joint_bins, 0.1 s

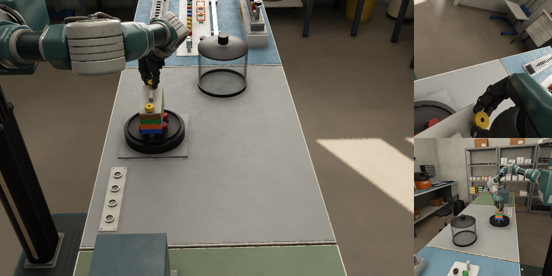R joints 108 32 -117 109 -44 52 109, 393 21 155, 0 -1 -100, -56 83 -1, 16, tips 15 32 124, 24 61 125, 6 64 125, -10 43 56, -22 42 51. Torso joints 738. Base. Camera 537 -1034 832, 1 76 -65, 100 -2 0

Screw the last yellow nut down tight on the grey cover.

144 127 110 141 117 97 168 2 128 130 127 127 127 127 128 127 127 128 128 128 128 128 128 128 128 128 128
